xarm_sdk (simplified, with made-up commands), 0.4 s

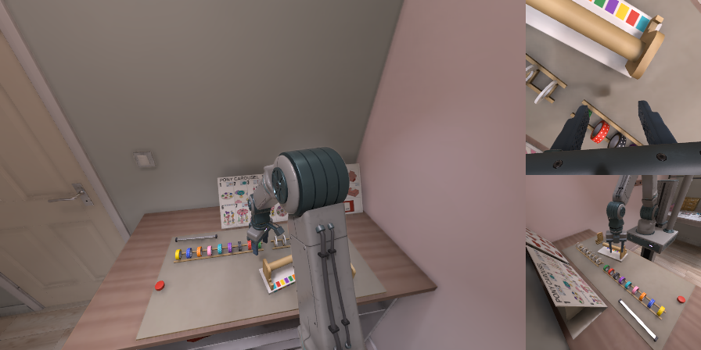R 484 57 128, -1 0 -100, -71 70 0, 59. Base. Camera 13 134 739, 85 -16 -50, -18 -98 0
arm.set_servo_cartesian([483.7, 56.7, 127.7, 179.9, -0.3, -134.6])
arm.set_gripper_position(452)
base.move(0.0, 0.0, 0.0)

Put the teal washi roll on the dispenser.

arm.set_servo_cartesian([529.3, 141.8, 103.0, 179.9, 0.0, -111.8])
base.move(0.1, 0.0, 0.0)
